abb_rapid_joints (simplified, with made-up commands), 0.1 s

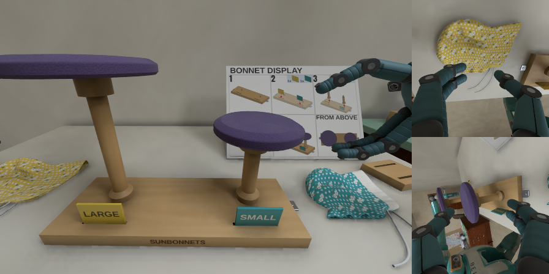R joints 92 93 -104 111 -1 35 -107, 450 -207 186, 23 86 -46, -12 -45 -89, 95, tips 0 -56 145, 12 56 147, -12 56 147. L joints 65 80 -51 74 -82 86 -81, 502 469 126, -1 -15 -99, 1 -99 15, 50, tips 0 34 145, 12 -33 147, -12 -32 147. Torso joints 461. Base. Head 0 23. Camera 199 0 263, 92 0 -40, 0 -100 0
T_ROB_R: MoveAbsJ [92.3,93.1,-103.7,111.2,-0.6,34.6,-106.7], v10, fine, tool0;
T_ROB_R: g_MoveTo 95.0;
T_ROB_R: Set_thumb [0.0,-56.4,145.2];
T_ROB_R: Set_index [11.5,55.6,146.6];
T_ROB_R: Set_middle [-11.5,55.9,146.7];
T_ROB_L: MoveAbsJ [65.2,80.0,-51.2,73.6,-81.6,86.1,-81.5], v10, fine, tool0;
T_ROB_L: g_MoveTo 49.5;
T_ROB_L: Set_thumb [0.0,33.9,145.3];
T_ROB_L: Set_index [11.5,-32.9,146.7];
T_ROB_L: Set_middle [-11.5,-32.5,146.6];
Set_torso [461.1];
Set_base [0.0,0.0,0.0];
Set_head [0.1,23.3];

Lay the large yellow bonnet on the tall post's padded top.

T_ROB_R: g_MoveTo 95.2;
T_ROB_R: Set_thumb [0.0,-56.6,145.0];
T_ROB_R: Set_index [11.5,55.6,146.5];
T_ROB_R: Set_middle [-11.5,56.0,146.5];
T_ROB_L: MoveAbsJ [66.0,78.5,-54.0,75.4,-88.8,85.0,-79.2], v150, fine, tool0;
T_ROB_L: g_MoveTo 50.2;
T_ROB_L: Set_thumb [0.0,34.3,145.3];
T_ROB_L: Set_index [11.5,-33.4,146.8];
T_ROB_L: Set_middle [-11.5,-33.7,146.8];
Set_base [0.0,0.1,0.0];
